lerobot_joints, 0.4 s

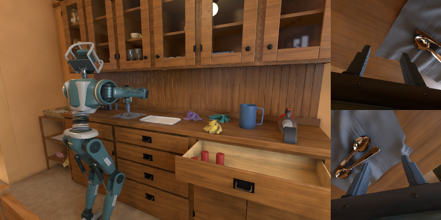R joints 82 15 -82 93 -98 96 106, 437 -2 265, 1 0 -100, -47 -88 -1, 57. L joints 102 47 -107 111 95 -80 -101, 428 192 264, 0 0 -100, 29 -96 0, 56. Torso joints 433. Base. Camera -770 -1289 599, 80 56 -20, 57 -82 -3
{"right_j1.pos": 82.2, "right_j2.pos": 14.9, "right_j3.pos": -82.4, "right_j4.pos": 93.4, "right_j5.pos": -97.7, "right_j6.pos": 95.8, "right_j7.pos": 105.8, "right_grip.pos": 52, "left_j1.pos": 101.9, "left_j2.pos": 47.3, "left_j3.pos": -106.8, "left_j4.pos": 110.7, "left_j5.pos": 94.9, "left_j6.pos": -79.6, "left_j7.pos": -101.1, "left_grip.pos": 51, "t1.pos": 432.7, "forward.pos": 0.0, "left.pos": 0.0, "turn_left.pos": 0.0}

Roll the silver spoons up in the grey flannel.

{"right_j1.pos": 82.5, "right_j2.pos": 17.4, "right_j3.pos": -82.9, "right_j4.pos": 97.2, "right_j5.pos": -97.0, "right_j6.pos": 95.6, "right_j7.pos": 90.3, "right_grip.pos": 52, "left_j1.pos": 101.3, "left_j2.pos": 46.3, "left_j3.pos": -105.9, "left_j4.pos": 111.3, "left_j5.pos": 94.6, "left_j6.pos": -79.9, "left_j7.pos": -109.3, "left_grip.pos": 51, "t1.pos": 432.8, "forward.pos": 0.0, "left.pos": -0.2, "turn_left.pos": 0.0}
